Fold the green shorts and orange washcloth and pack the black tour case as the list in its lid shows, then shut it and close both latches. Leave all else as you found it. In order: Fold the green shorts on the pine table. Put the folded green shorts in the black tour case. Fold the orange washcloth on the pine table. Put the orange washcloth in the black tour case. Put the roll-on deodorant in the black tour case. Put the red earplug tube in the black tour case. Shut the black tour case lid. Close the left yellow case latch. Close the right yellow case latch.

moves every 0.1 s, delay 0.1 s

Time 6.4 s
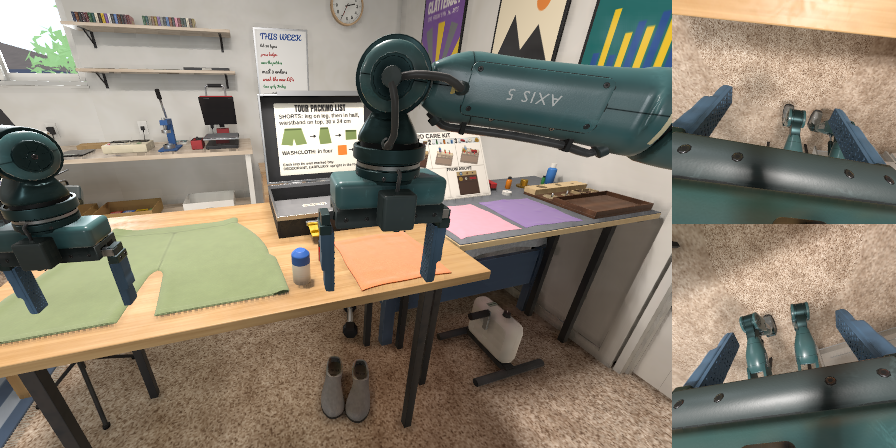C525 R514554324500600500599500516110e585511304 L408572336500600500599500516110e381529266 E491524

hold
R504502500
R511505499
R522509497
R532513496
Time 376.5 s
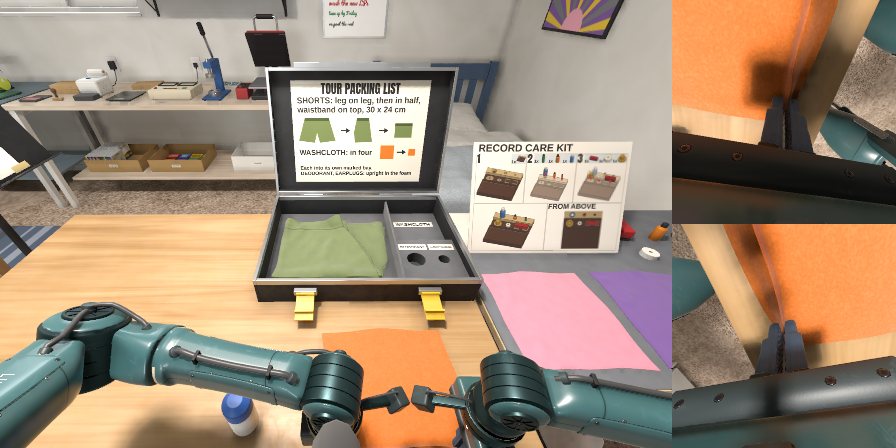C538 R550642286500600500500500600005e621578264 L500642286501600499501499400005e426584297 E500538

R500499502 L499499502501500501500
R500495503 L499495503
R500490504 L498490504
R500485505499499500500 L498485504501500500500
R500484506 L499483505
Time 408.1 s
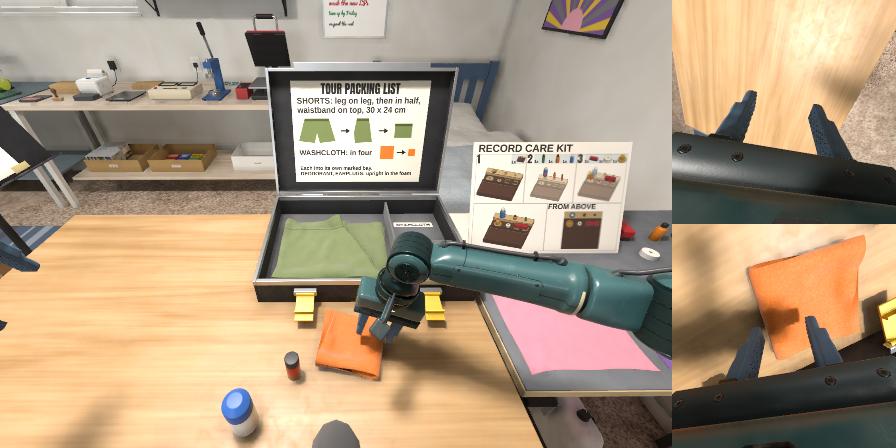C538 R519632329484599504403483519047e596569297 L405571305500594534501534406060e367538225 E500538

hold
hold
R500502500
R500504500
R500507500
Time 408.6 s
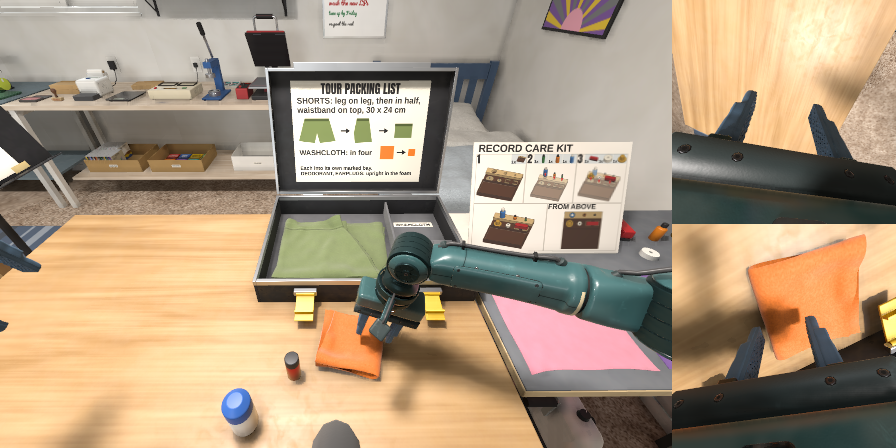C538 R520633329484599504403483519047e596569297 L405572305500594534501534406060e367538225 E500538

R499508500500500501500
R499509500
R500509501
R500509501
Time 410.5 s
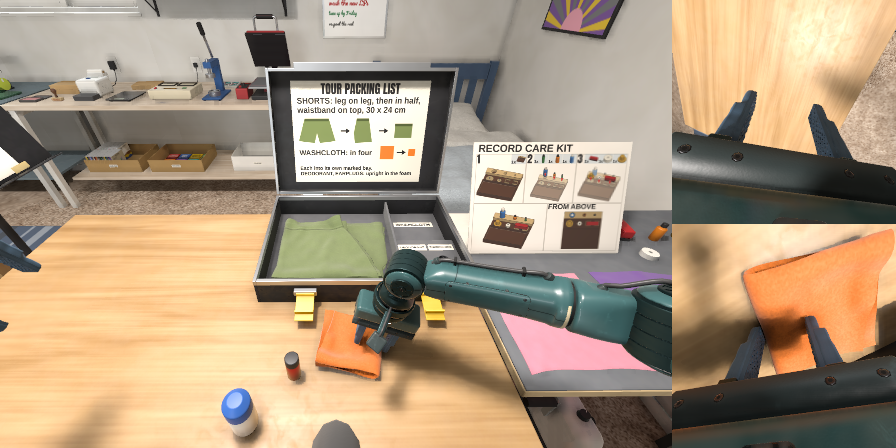C538 R519641330483598504403482519047e594573296 L405572305500594534501534406060e367538225 E500538

R499502500499500500496
R498502501
R498501501500501500492 L500500500
R498501500
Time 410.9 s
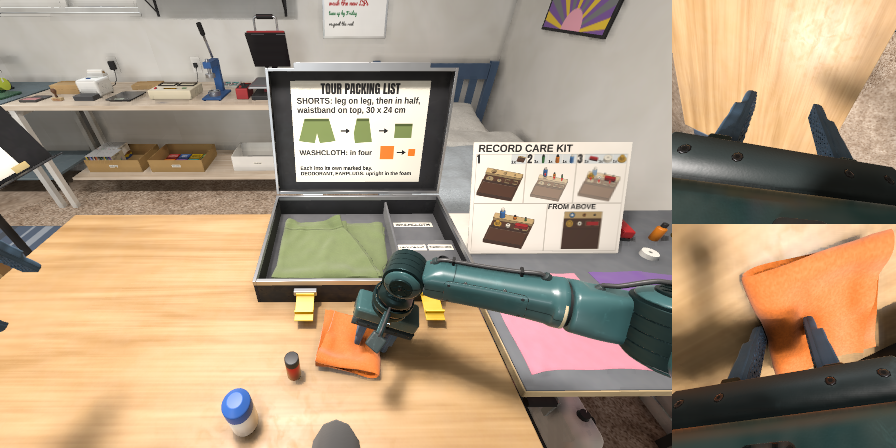C538 R518642330483598503403482519043e594573296 L405572305500594534501534406060e367538225 E500538

R498502500500500500496
R497502500
R497502500500500500494
R497502501 L500500500
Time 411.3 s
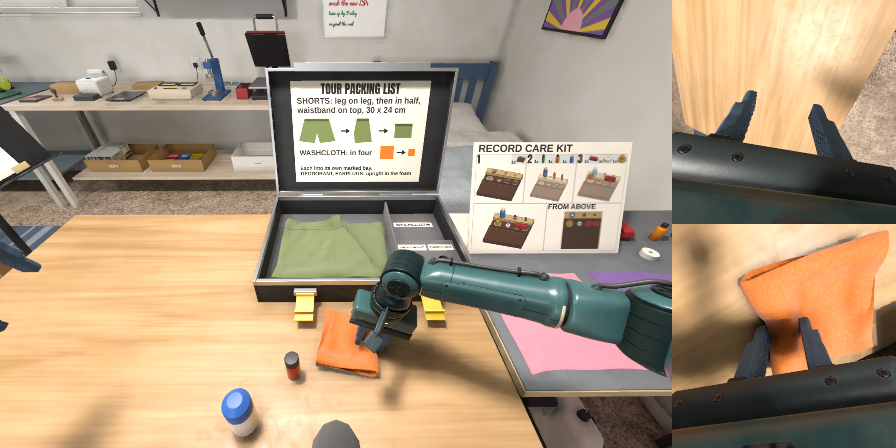C538 R518642330482598503404482519034e593574296 L405571305500594534501534406060e367538225 E500538

R498502501500500500495
R498502500
R498502500500500499495
R497502500
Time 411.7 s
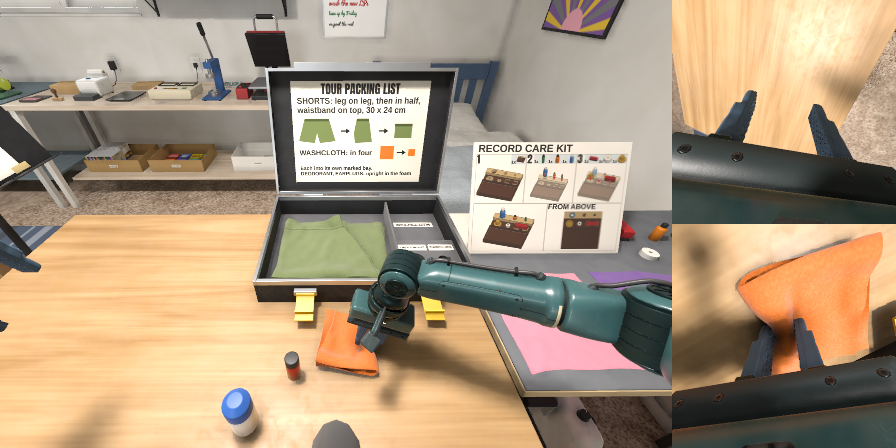C538 R516642330482598503404482519024e592574297 L405571305500594534501534406060e367538225 E500538

R498502500500500500493
R498502500
R497503500499500500493
R497502500
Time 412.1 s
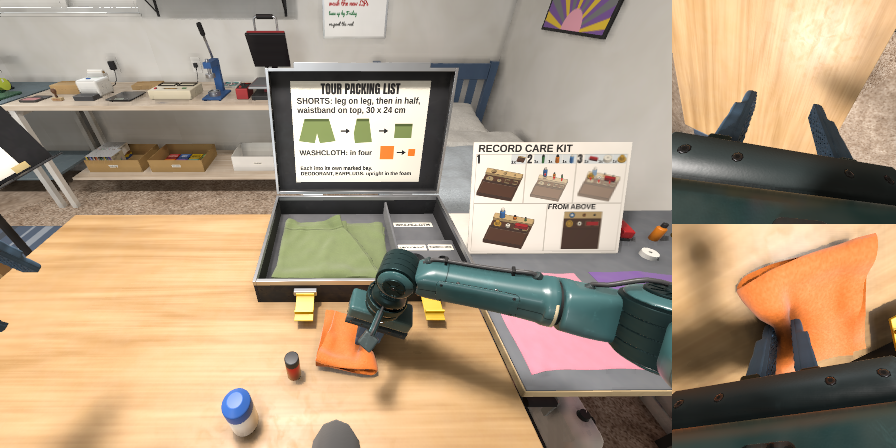C538 R516642330482598504404482519017e592574297 L405571305500594534501534406060e367538225 E500538

R497503500500500500492
R498503500
R499502499
hold
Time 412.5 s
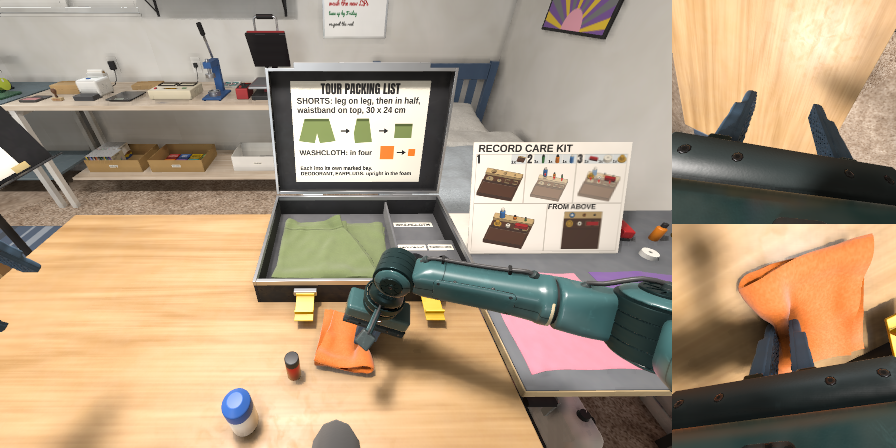C538 R515641331482598504404482519013e591574297 L405571305500594534501534406060e367538225 E500538

R500503499499500500493
hold
hold
hold
R500502499
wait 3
R499498500
R499495499
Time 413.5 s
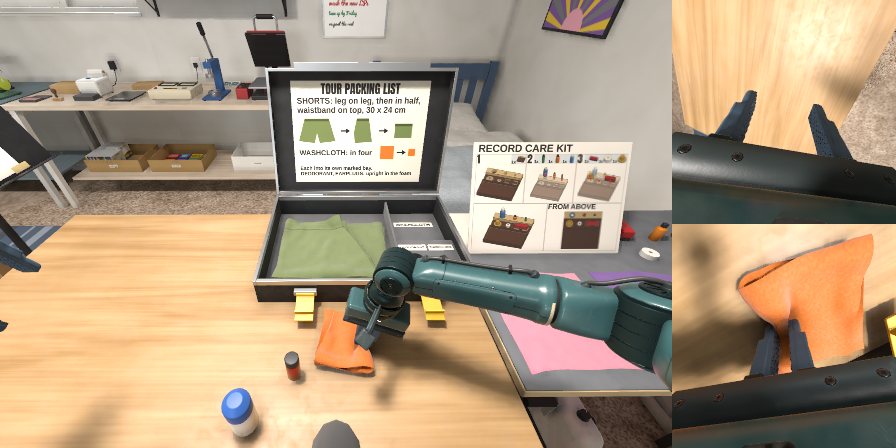C538 R515641331482598503404482520013e591574297 L405571305500594534501534406060e367538225 E500538

R498489499501499501500
R498484500
R498482500
R498482500500500502500
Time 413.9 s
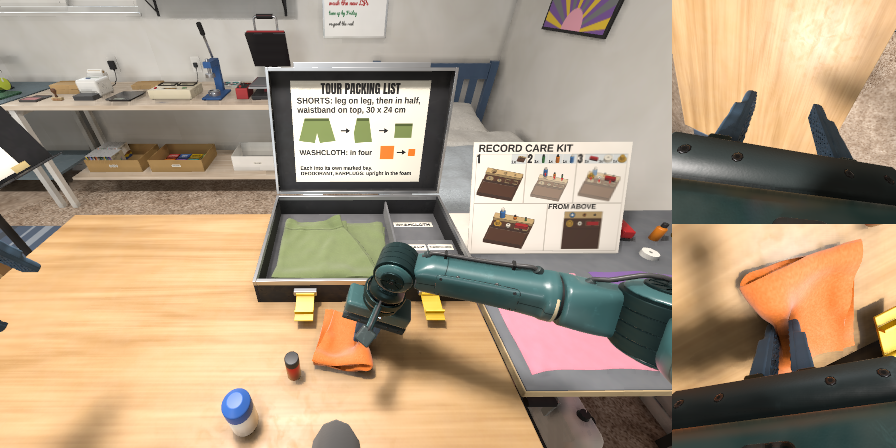C538 R514637330482598504404481519012e591572298 L405571305500594534501534406060e367538225 E500538

R498482500501500503500
R498481500501500503500
R498481500500499504500
R498482501500499504500
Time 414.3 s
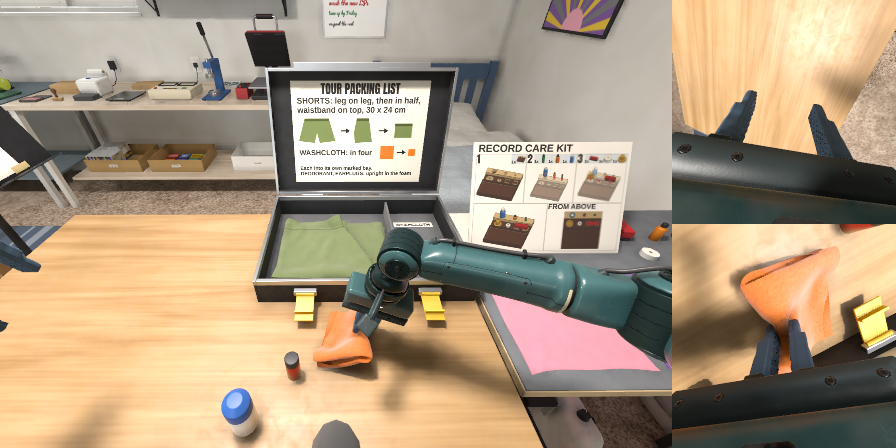C538 R513629330479598505404478519012e593569298 L405571305500594534501534406060e367538225 E500538

R498482500501500504500
R498481500501500504500
R497481501501500504500
R497482500501500504500
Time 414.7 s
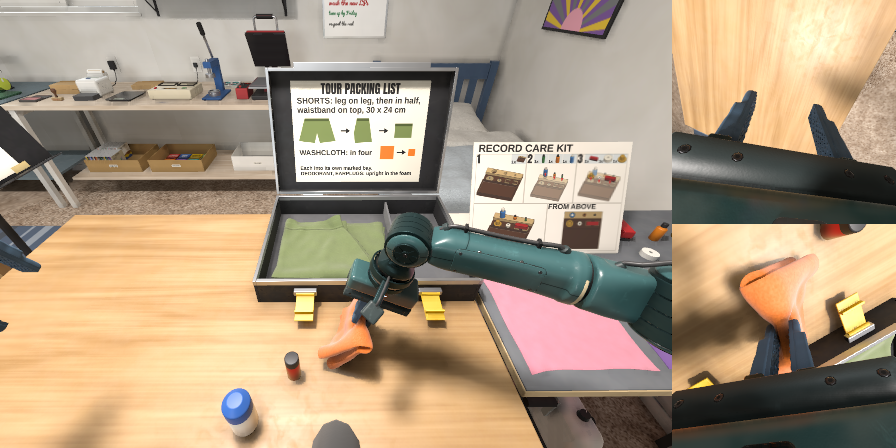C538 R513621330474596505405473518012e595567298 L405571305500594534501534406060e367538225 E500538

R498482500501500504500
R498482500501500505500
R499485500
R499490501500500503500
